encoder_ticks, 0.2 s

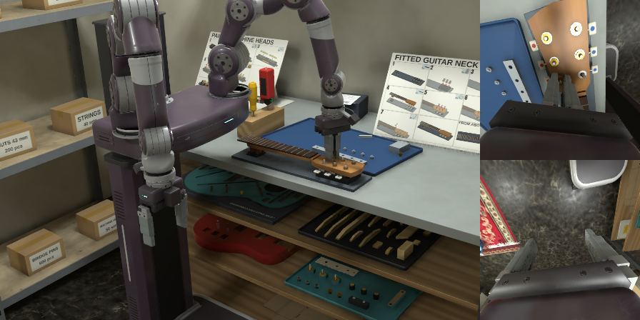R joints 32 18 34 117 0 11 -32, 300 -338 86, 0 0 -100, 0 100 0, 94. L joints 22 20 41 104 0 14 131, 351 306 67, 0 0 -100, -45 -89 0, 11. Torso joints 746. Base. Camera 1237 -1153 767, -60 70 -39, 77 64 -5
2411,2257,2435,3375,2050,2173,1684,94,2299,2280,2514,3234,2052,2211,3538,11,746,0,0,2048

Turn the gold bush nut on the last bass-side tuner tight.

2410,2258,2435,3375,2049,2173,1685,94,2296,2278,2518,3237,2034,2201,3486,8,746,0,0,2048
